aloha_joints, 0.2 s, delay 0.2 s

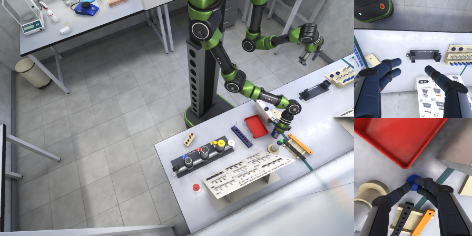R joints -23 25 59 -40 -87 -83, 590 -82 30, 0 0 -100, -34 94 0, 8, tips 0 -12 146, 12 12 147, -12 15 146. L joints 5 -3 135 -38 -98 -129, 447 324 271, 19 5 -98, 34 93 12, 48, tips 0 33 145, 12 -32 147, -12 -32 146. Torso joints 716. Base. Camera 627 -796 1218, -42 25 -87, 66 74 -10
[0.084, -0.053, 2.356, -0.659, -1.704, -2.255, 0.38, 0.000, 0.033, 0.145, 0.012, -0.032, 0.147, -0.012, -0.032, 0.146, -0.400, 0.430, 1.023, -0.696, -1.514, -1.453, 0.06, 0.000, -0.012, 0.146, 0.012, 0.012, 0.147, -0.012, 0.015, 0.146, 0.716, 0.000, 0.000, 0.000]

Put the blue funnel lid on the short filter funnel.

[0.084, -0.054, 2.356, -0.659, -1.704, -2.255, 0.38, 0.000, 0.034, 0.145, 0.012, -0.032, 0.147, -0.012, -0.033, 0.146, -0.400, 0.430, 1.023, -0.696, -1.513, -1.453, 0.00, 0.000, -0.007, 0.144, 0.012, 0.007, 0.146, -0.012, 0.012, 0.146, 0.716, 0.000, 0.000, 0.000]
